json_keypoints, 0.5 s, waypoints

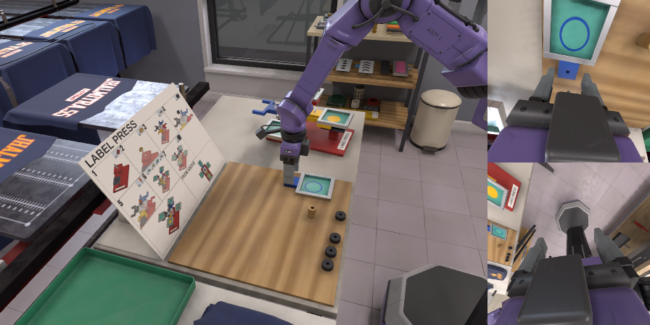R 358 11 390, 0 0 -100, 0 -100 0, 94. L 312 565 48, 0 0 -100, -77 64 0, 54. Base. Camera -416 963 693, 76 -27 -59, -35 -93 -4
{"right": {"points": [358.3, 11.2, 509.5, 358.2, 68.3, 389.6, 358.2, -45.7, 389.5]}, "left": {"points": [312.3, 565.2, 168.5, 283.6, 588.8, 48.4, 340.8, 541.3, 48.5]}, "base": [0.0, 0.0, 0.000]}

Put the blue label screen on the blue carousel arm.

{"right": {"points": [358.5, 11.4, 509.6, 358.3, 68.5, 389.7, 358.3, -45.5, 389.6]}, "left": {"points": [310.0, 559.1, 146.5, 281.3, 582.6, 26.5, 338.5, 535.2, 26.6]}, "base": [-0.2, 0.0, 0.000]}
